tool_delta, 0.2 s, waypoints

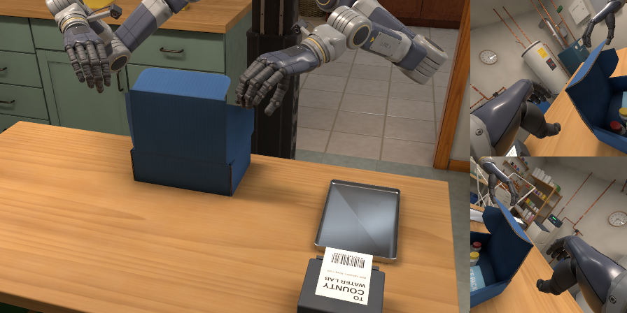R -285 416 1033, 24 87 -44, 36 -50 -79, 58, tips 15 10 124, 21 83 125, 4 83 125, -13 84 122, -28 86 109. L 38 417 926, -44 87 -24, 74 50 45, 58, tips 15 -10 124, 21 -83 125, 4 -83 125, -13 -84 122, -27 -86 109. Base. Camera 644, 0 50 87, 100 1 0

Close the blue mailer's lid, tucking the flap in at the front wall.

R514505519500500500501t500500500m500500500r500500500l500499500 L515498516500500500501t501499500i500500500m500500500r500500500l500500500 B500500500
